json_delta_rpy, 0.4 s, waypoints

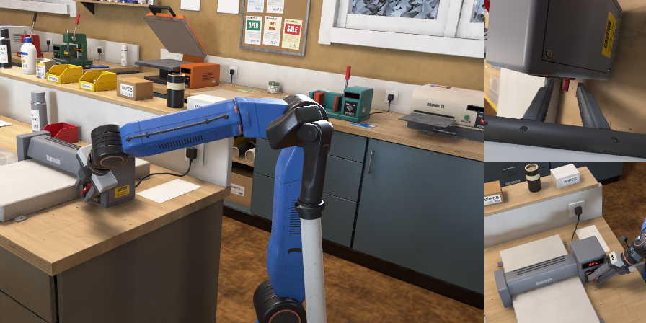R 809 196 50, 69 -23 -69, -71 0 -71, 44. Camera -280 1011 585, 53 -79 -30, -82 -57 7

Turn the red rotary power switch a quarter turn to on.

{"arm": {"position": {"x": -9.8, "y": 5.3, "z": 10.0}, "rotation": {"roll": 0.4, "pitch": -0.2, "yaw": 0.2}}}
